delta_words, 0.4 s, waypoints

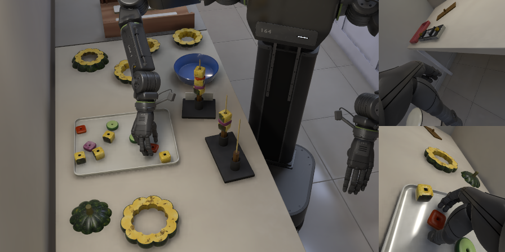R -114 1033 975, 19 98 -7, -30 -1 -96, 47, tips 12 9 104, 20 69 106, 6 69 105, -8 34 56, -18 33 50. L 438 964 799, 0 100 0, 31 0 95, 81, tips 13 10 103, 18 -89 104, 3 -90 105, -11 -90 102, -24 -88 86. Base. Camera 1850, 0 70 72, 100 0 0

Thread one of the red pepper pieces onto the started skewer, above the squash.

R right 1 down 5 away 1 tipaway 0 close 32t500514500i500484500m500487501r500500500l500500500 L right 0 B500500500
